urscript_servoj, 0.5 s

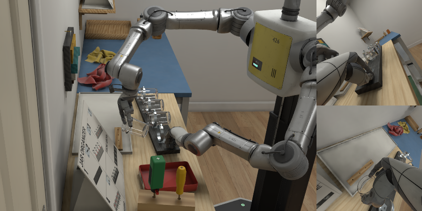R joints 81 44 -95 72 -91 81 -41, 648 -191 121, -3 35 -94, -8 -93 -35, 39, tips 12 12 134, 16 86 135, 7 48 68, -11 47 60. L joints 39 35 -74 108 70 -20 -25, 472 -84 33, 3 -48 -88, -5 88 -48, 0, tips 20 -55 131, 24 -63 137, 6 -48 131, -11 -55 131. Torso joints 816. Camera 1207 1177 968, -41 -79 -46, -90 43 6
servoj([1.4163, 0.7673, -1.6628, 1.2642, -1.5964, 1.4124, -0.7194]) # right
rq_move(159) # right
set_thumb([0.012, 0.012, 0.134]) # right
set_index([0.016, 0.086, 0.135]) # right
set_middle([0.007, 0.048, 0.068]) # right
set_ring([-0.011, 0.047, 0.060]) # right
servoj([0.6865, 0.6185, -1.2854, 1.8899, 1.2157, -0.3412, -0.4447]) # left
rq_move(255) # left
set_thumb([0.020, -0.055, 0.131]) # left
set_index([0.024, -0.063, 0.137]) # left
set_middle([0.006, -0.048, 0.131]) # left
set_ring([-0.011, -0.055, 0.131]) # left
set_torso([0.816])

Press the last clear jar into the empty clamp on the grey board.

servoj([1.3529, 0.7339, -1.6373, 1.1741, -1.4948, 1.4474, -0.9083]) # right
rq_move(196) # right
set_thumb([0.012, 0.045, 0.128]) # right
set_index([0.019, 0.056, 0.128]) # right
set_ring([-0.011, 0.046, 0.061]) # right
servoj([0.6871, 0.6168, -1.2898, 1.8828, 1.2223, -0.3397, -0.4500]) # left
set_thumb([0.022, -0.075, 0.121]) # left
set_index([0.021, -0.042, 0.128]) # left
set_middle([0.006, -0.047, 0.131]) # left
